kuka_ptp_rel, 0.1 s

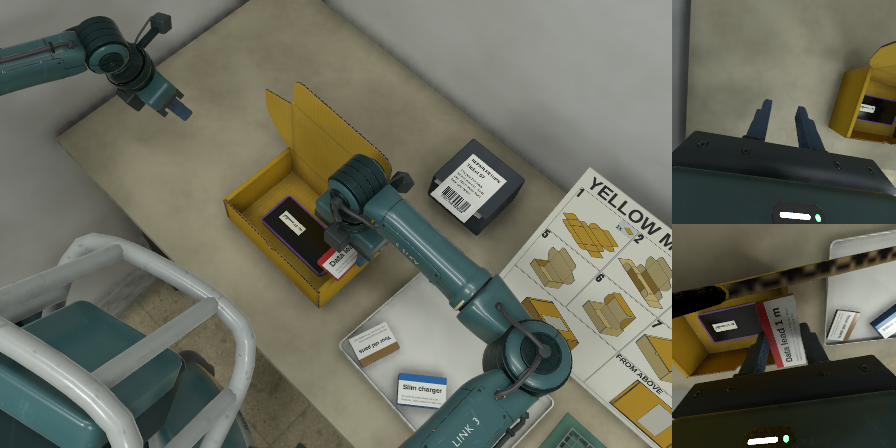R joints 84 25 -83 98 -94 95 -91, 445 -62 111, -1 -1 -100, -28 -96 1, 43. L joints 115 60 -121 97 100 -60 15, 529 308 140, 30 -18 -94, -32 -94 8, 34. Torso joints 398. Base. Camera 63 -200 1072, 39 17 -91, 46 -89 3

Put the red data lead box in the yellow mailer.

R: PTP_REL {A1 0.42, A2 -4.60, A3 -0.23, A4 -4.93, A5 -0.32, A6 -0.13, A7 0.04}
R: GRIP(33.3)
